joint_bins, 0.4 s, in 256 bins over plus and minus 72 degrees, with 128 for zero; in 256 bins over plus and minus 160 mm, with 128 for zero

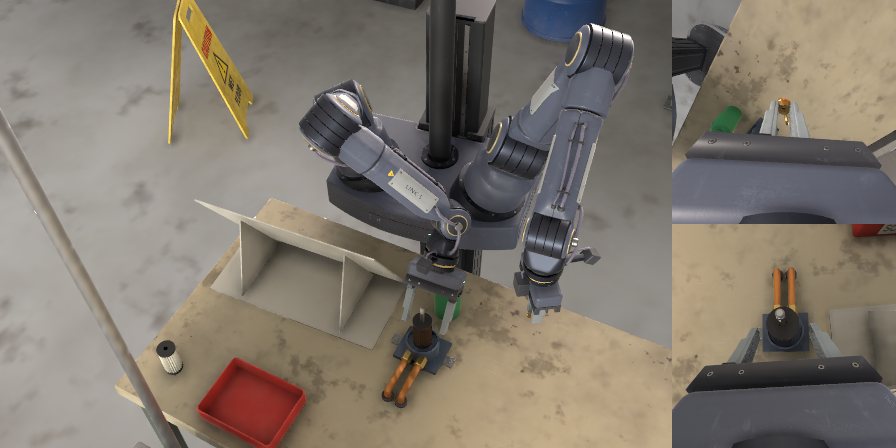R joints -33 64 26 106 -95 62 -53, 407 113 915, 57 -4 -82, -7 -100 1, 73. L joints 8 12 -5 113 -24 53 119, 381 323 1015, 0 1 -100, 88 47 0, 15. Torso joints 569. Base. Camera 1262 408 2247, -58 -32 -75, -39 92 -9

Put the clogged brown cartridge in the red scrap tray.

132 132 126 123 124 125 125 162 128 128 128 128 128 128 128 0 128 128 128 128
